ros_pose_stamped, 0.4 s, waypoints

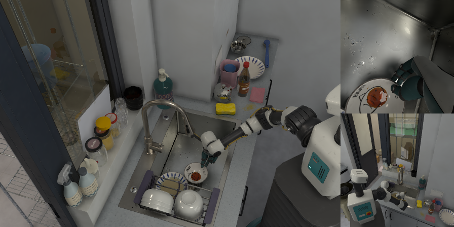R 258 -523 50, 50 26 -83, -74 -38 -56, 2, tips 15 39 124, 23 57 124, 5 55 125, -10 43 56, -22 42 51. Camera 841 445 1779, -26 -61 -75, -90 44 -5
pose: {position: {x: 0.2580, y: -0.5231, z: 0.0500}, orientation: {x: -0.815, y: 0.499, z: -0.153, w: 0.251}}
gripper: {position: 0.0023}
thumb: {thumb_x: 0.0149, thumb_y: 0.0388, thumb_z: 0.1240}
index: {index_x: 0.0226, index_y: 0.0572, index_z: 0.1245}
middle: {middle_x: 0.0054, middle_y: 0.0550, middle_z: 0.1250}
ring: {ring_x: -0.0100, ring_y: 0.0431, ring_z: 0.0558}
little: {little_x: -0.0220, little_y: 0.0421, little_z: 0.0508}

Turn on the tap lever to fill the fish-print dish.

pose: {position: {x: 0.2580, y: -0.5231, z: 0.0500}, orientation: {x: -0.814, y: 0.500, z: -0.155, w: 0.251}}
gripper: {position: 0.0363}
thumb: {thumb_x: 0.0149, thumb_y: 0.0217, thumb_z: 0.1240}
index: {index_x: 0.0237, index_y: 0.0718, index_z: 0.1252}
middle: {middle_x: 0.0055, middle_y: 0.0727, middle_z: 0.1250}
ring: {ring_x: -0.0099, ring_y: 0.0403, ring_z: 0.0613}
little: {little_x: -0.0215, little_y: 0.0398, little_z: 0.0563}
